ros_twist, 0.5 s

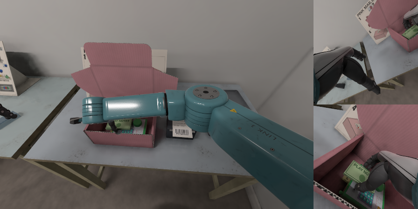R 515 131 51, 0 0 -100, 99 -17 0, 64, tips 14 6 124, 21 85 126, 4 86 126. L 399 418 201, 0 0 -100, -100 0 0, 96, tips 15 12 123, 21 -106 124, 4 -106 125. Base. Head -6 46. Camera 178 -8 492, 69 -7 -72, -10 -99 0

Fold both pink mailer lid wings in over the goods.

right_twist: {linear: {x: 0.000, y: -0.001, z: 0.067}, angular: {x: 0.00, y: 0.00, z: 0.00}}
right_gripper: {position: 0.063}
right_thumb: {thumb_x: 0.002, thumb_y: 0.003, thumb_z: 0.000}
right_index: {index_x: 0.000, index_y: 0.000, index_z: 0.000}
right_middle: {middle_x: 0.000, middle_y: 0.000, middle_z: 0.000}
left_twist: {linear: {x: 0.000, y: 0.000, z: 0.000}, angular: {x: 0.00, y: 0.00, z: 0.00}}
left_gripper: {position: 0.096}
left_thumb: {thumb_x: 0.000, thumb_y: 0.000, thumb_z: 0.000}
left_index: {index_x: 0.000, index_y: 0.000, index_z: 0.000}
left_middle: {middle_x: 0.000, middle_y: 0.000, middle_z: 0.000}
cmd_vel: {linear: {x: 0.000, y: 0.000}, angular: {z: 0.000}}
head: {pan: 0.00, tilt: 0.00}
